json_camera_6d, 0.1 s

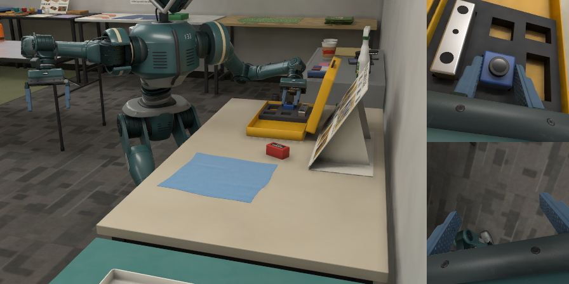R -546 -119 1612, 10 100 -3, -98 9 -18, 110. L 320 -161 2037, -24 84 -49, -95 -10 29, 43. Base. Camera 598, -1 -94 -35
{"right": {"position": [-0.546, -0.119, 1.612], "rotation": [0.177, -0.044, -0.983, -0.979, 0.089, -0.181], "gripper": 0.110}, "left": {"position": [0.320, -0.161, 2.037], "rotation": [-0.196, -0.530, -0.825, -0.952, -0.099, 0.290], "gripper": 0.043}, "base": [0.000, 0.000, 0.000]}

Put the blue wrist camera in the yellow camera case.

{"right": {"position": [-0.546, -0.119, 1.612], "rotation": [0.177, -0.044, -0.983, -0.979, 0.089, -0.181], "gripper": 0.110}, "left": {"position": [0.320, -0.160, 2.037], "rotation": [-0.195, -0.534, -0.823, -0.952, -0.100, 0.290], "gripper": 0.057}, "base": [0.000, 0.000, 0.000]}
